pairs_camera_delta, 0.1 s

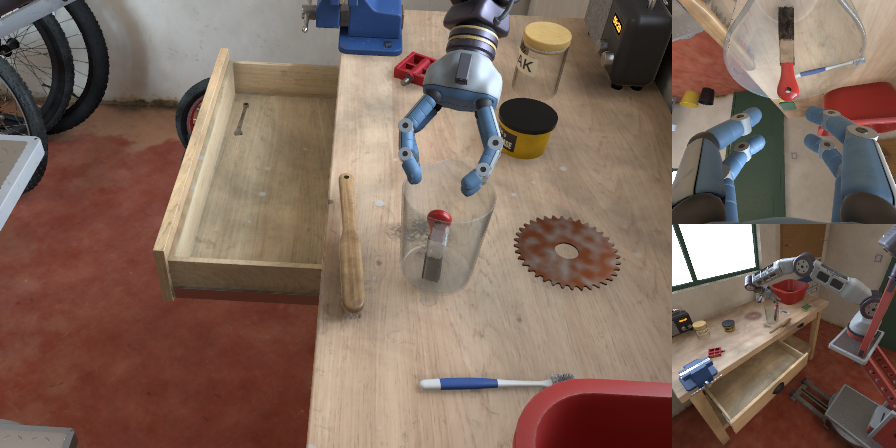R 127 -58 856, -24 97 -10, 96 21 -19, 48, tips 18 -32 147, 18 32 147, -18 32 147, -18 -32 146. Camera 890, 3 -73 -68

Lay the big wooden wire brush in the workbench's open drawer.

position x=-26 y=-24 z=-14 rotation rx=+8.7 ry=-0.2 rz=-3.8 grip=+2 thumb thumb_x=+0 thumb_y=-1 thumb_z=+0 index index_x=+0 index_y=+1 index_z=+0 middle middle_x=+0 middle_y=+1 middle_z=+0 ring ring_x=+0 ring_y=-1 ring_z=+0
